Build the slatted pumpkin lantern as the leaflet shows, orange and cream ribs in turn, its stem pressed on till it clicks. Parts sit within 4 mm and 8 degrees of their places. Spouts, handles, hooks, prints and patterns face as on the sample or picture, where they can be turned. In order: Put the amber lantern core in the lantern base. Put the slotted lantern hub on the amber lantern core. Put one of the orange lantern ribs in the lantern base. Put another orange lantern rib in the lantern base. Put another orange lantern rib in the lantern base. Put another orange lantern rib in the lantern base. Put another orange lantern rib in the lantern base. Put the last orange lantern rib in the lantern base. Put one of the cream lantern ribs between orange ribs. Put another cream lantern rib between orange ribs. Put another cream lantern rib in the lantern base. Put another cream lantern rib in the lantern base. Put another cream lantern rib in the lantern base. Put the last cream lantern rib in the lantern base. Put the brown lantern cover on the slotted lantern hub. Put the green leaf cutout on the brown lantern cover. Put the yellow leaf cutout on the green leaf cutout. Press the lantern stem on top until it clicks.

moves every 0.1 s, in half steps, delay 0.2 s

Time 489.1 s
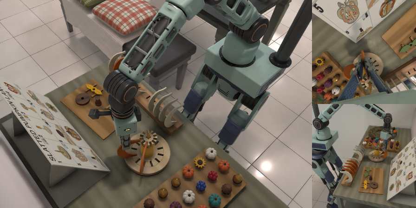C552 R482701367500600499468501595014e535592425

hold
hold
hold
hold
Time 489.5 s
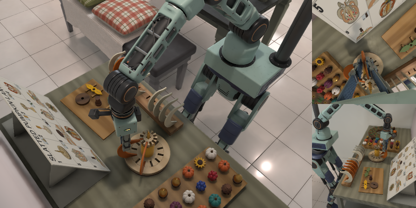C552 R482701367500600499468501595016e535592425

hold
hold
hold
hold
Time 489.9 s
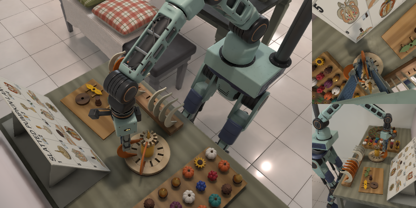C552 R482701367500600499468501595016e535592425

R500476500
R499452502
R498438508
R499440520500496500500
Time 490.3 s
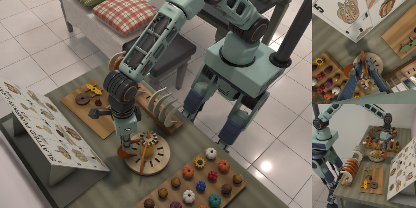C552 R482699367500600500468501595016e535591425

R501450549500492500500
R503460581500488500500
R504472602500486500500
R504484604500486500500
